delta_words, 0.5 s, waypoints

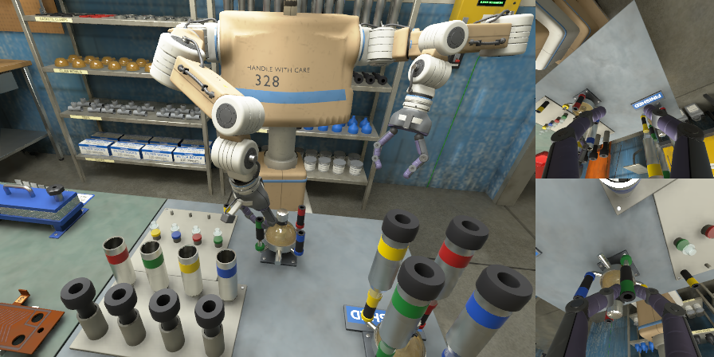R -5 468 534, 21 94 28, -80 0 61, 12, tips 0 -11 144, 0 18 145. L 327 357 622, -21 94 -28, 79 0 -61, 54, tips 0 36 146, 0 -35 147. Base. Camera 1357, 1 54 84, 100 -3 0

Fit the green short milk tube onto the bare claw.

R left 3 away 1 close 12t500535475i500449461 L right 0 open 1t500501500i500500500 B500500500
